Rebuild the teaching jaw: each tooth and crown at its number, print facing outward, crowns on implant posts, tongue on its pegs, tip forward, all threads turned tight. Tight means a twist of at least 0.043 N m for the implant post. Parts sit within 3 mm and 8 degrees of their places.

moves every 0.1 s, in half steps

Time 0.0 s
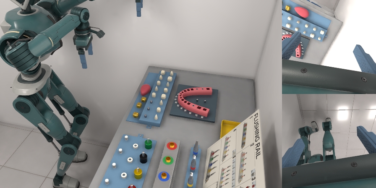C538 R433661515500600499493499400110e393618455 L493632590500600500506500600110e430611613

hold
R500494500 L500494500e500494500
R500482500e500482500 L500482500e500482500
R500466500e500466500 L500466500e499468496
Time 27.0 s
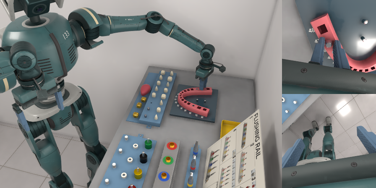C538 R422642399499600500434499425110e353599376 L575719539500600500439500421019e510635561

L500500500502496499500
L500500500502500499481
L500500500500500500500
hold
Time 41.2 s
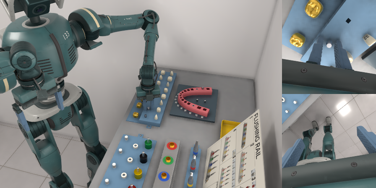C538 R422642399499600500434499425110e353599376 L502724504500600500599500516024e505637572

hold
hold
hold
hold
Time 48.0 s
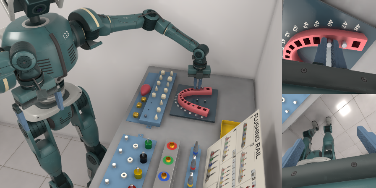C538 R422642399499600500434499425110e353599376 L567719539500600500600500490011e505636571

L500502500500610500500
L500502500500610500500
L500502500500610500500
L502502499502610499500
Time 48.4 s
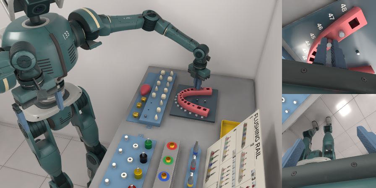C538 R422642399499600500434499425110e353599376 L567719539500600500553500415011e505637571

L502502499502610499500
L502502499500610500500e502498499
L502502499500608500510
L502502499500578500508
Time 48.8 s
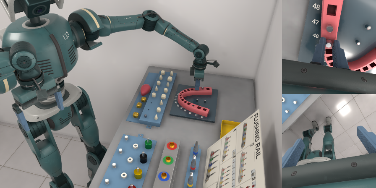C538 R422642399499600500434499425110e353599376 L567719539500600500478500402019e505637571

L500500500500536500500
hold
L501500502500498500500
L501500502500466500500
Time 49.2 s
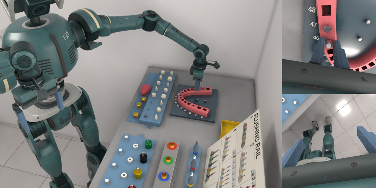C538 R422642399499600500434499425110e353599376 L567719539500600500471500404019e505637571

L500500500500422500500
L500500500500396500500
L500500500500388500500e501492497
L500500500500388500500
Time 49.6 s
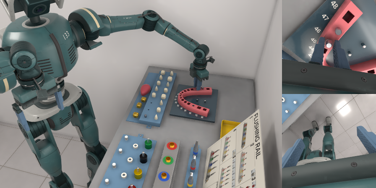C538 R422642399499600500434499425110e353599376 L567719539500600500537500407019e505637571

L500500500499388498500
L500502500500388500500
L500500500500388500500
L500500500500388500500
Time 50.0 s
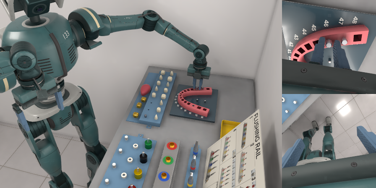C538 R422642399499600500434499425110e353599376 L567719539500600500597500474019e505637571

L500500500500388500500
L500500500500388500500e500496500
L500500500500388500500
L500498500500388500500
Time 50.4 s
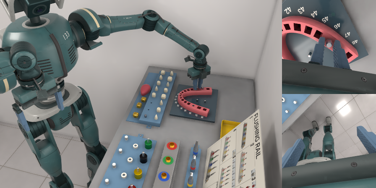C538 R422642399499600500434499425110e353599376 L567719539500600500584500554019e505636571

L500500500500388500500
L500500500499388498500e503492498
L500500500499388498500
L500500500497388499500
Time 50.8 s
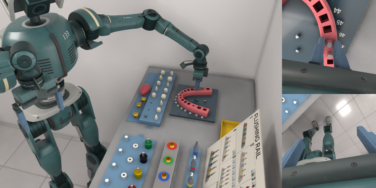C538 R422642399499600500434499425110e353599376 L567719539500600500518500598019e505635571

L500500500498388501500
L500500500500388500500
L500500500500388500500
L500500500500388500500
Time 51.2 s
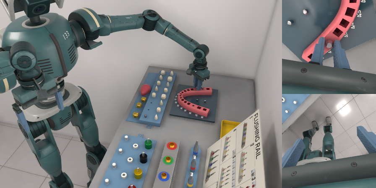C538 R422642399499600500434499425110e353599376 L567719539500600500448500585019e505636571

L500500500500388500500
L499500498500388500500e500496500
L500500500499388498500
L500500500499388498500
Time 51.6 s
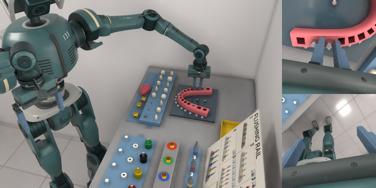C538 R422642399499600500434499425110e353599376 L567719539500600500400500509019e505636571

L500500500500388500500
L500500500500388500500e502492496
L500500500500390500500
L500500500499420498500
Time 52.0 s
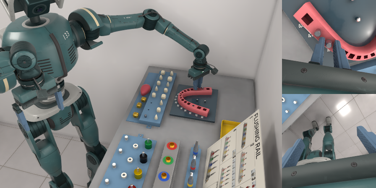C538 R422642399499600500434499425110e353599376 L567719539500600500424500435019e506635570

L500500500499464498500
hold
L500500500500500500481
hold
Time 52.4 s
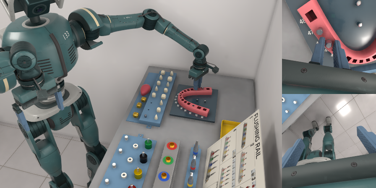C538 R422642399499600500434499425110e353599376 L567719539501600500429500429014e505635571

hold
hold
hold
hold
L500500500501546502500
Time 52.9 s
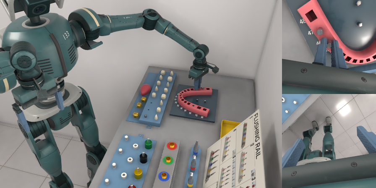C538 R422642399499600500434499425110e353599376 L567719539500600500427500432011e505635571

L500500500501592502500
L500500500500610500500
L500500500500612500500
L500500500500612500500
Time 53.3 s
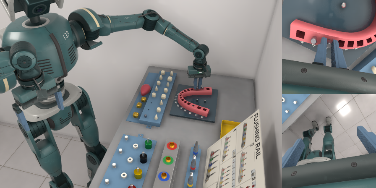C538 R422642399499600500434499425110e353599376 L567719539500600500400500506011e505636571

L500500500500612500500e503498498
L500500500500612500500
L500500500502612499500
L500500500502612499500
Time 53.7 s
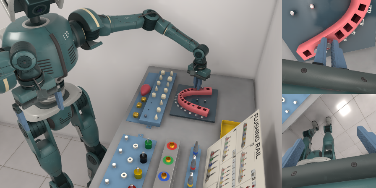C538 R422642399499600500434499425110e353599376 L567719539500600500429500570011e505636571

L502500499501614502500
L502500499501612502500e501496494
L502500499502612499500
L502500499500612500500
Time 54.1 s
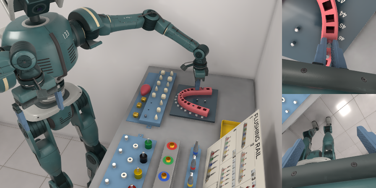C538 R422642399499600500434499425110e353599376 L567719539500600500504500600011e505636571

L502500499500612500500
L502500499500612500500
L502500499500612500500
L502500499500612500500
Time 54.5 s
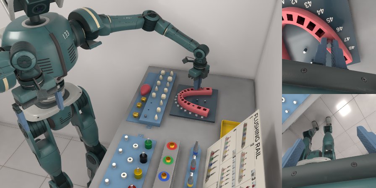C538 R422642399499600500434499425110e353599376 L567719539499600500582501557011e505637571

L501500497501612497500e501494502
L501500497501614497500
L501500497500614500500
L501500497500612500500
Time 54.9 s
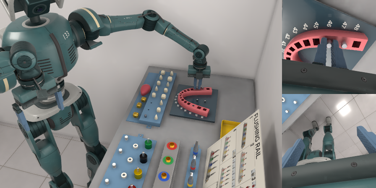C538 R422642399499600500434499425110e353599376 L567719539500600500599500487011e505636571

L501500497500612500500
L501500497500612500500
L499500498500612500500
L499500498500612500500e502496499
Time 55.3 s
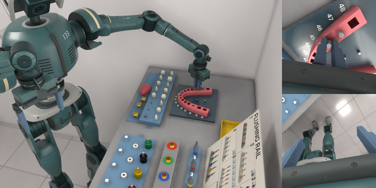C538 R422642399499600500434499425110e353599376 L567719539500600500549500413011e505637571

L499500498500612500500
L499500498500612500500
L499500498500606500510
L499500498500566500508
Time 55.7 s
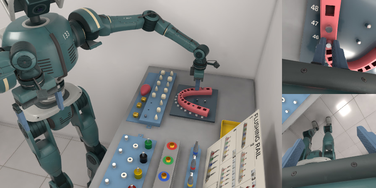C538 R422642399499600500434499425110e353599376 L567719539500600500481500402014e505637571

L500500500500524500500
hold
L501502502500492500500
L500502500500454500500
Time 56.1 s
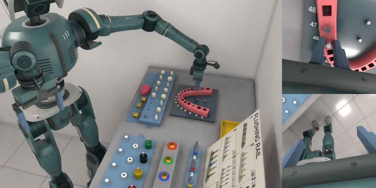C538 R422642399499600500434499425110e353599376 L567720539500600500472500404019e505637571

L500500500500412500500
L498498501500392500500e503496501
L498500501500388500500
L500500500500388500500
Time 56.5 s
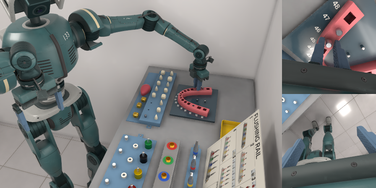C538 R422642399499600500434499425110e353600376 L567720539500600500552500414019e505637571

L500500500500388500500
L500500500500388500500e501492497
L500500500500388500500
L502500499500388500500
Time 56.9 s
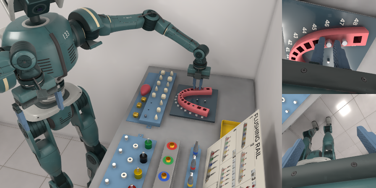C538 R422642399499600500434499425110e353599376 L567719539500600500598500480019e505636571

L500502500500388500500
L500500500500388500500
L500500500500388500500
L500500500499388498500
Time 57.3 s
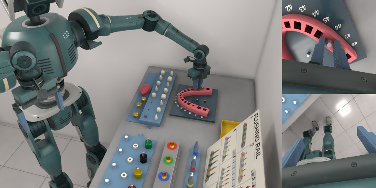C538 R422642399499600500434499425110e353599376 L567720539500600500581500558019e505637570

L500500500499388498500e499496503
L500498500500388500500
L500498500498388501500
L500500500498388501500
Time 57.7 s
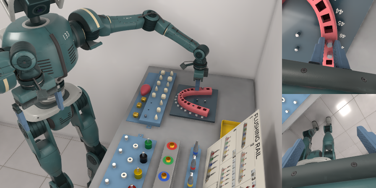C538 R422642399499600500434499425110e353599376 L567719539500600500512500599019e505636571

L498500501500388500500e502494499
L500500500500388500500
L502500499499388498500
L500500500500388500500
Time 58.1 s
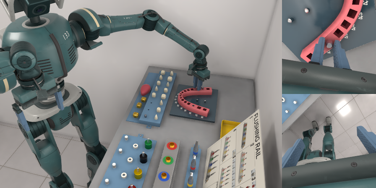C538 R422642399499600500434499425110e353599376 L567719539500600500435500576019e505636571

L500500500500388500500
L500500500500388500500
L500500500500388500500e501492497
L500500500500388500500
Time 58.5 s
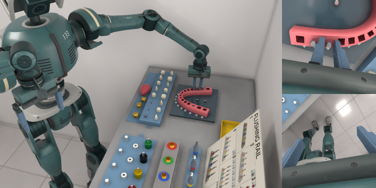C538 R422642399499600500434499425110e353599376 L567719539500600500400500503019e505636570

L500500500499388498500
L500502500499388498500
L500500500500396500500
L500500500500434500500
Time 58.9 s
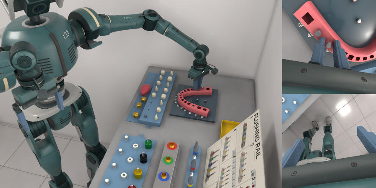C538 R422642399499600500434499425110e353599376 L567720539500600500426500433019e505636570

hold
L500500500500496500500
L500500500500500500481
hold
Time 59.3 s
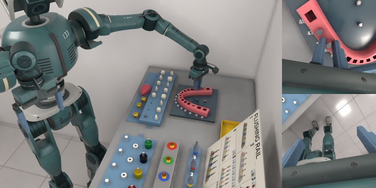C538 R422642399499600500434499425110e353599376 L567720539500600500429500430016e505636570

hold
hold
hold
hold
L500500500500546500500
